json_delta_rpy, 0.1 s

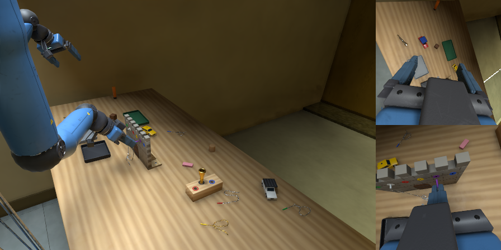R 514 -154 912, 54 -40 -74, -59 -81 0, 3. L 631 217 1180, 64 0 -77, 36 -88 30, 94. Base. Camera -188 -654 1455, 82 30 -48, 36 -93 2

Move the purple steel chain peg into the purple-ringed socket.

{"right": {"position": {"x": 0.1, "y": -0.6, "z": -0.2}, "grip": 0.00}}
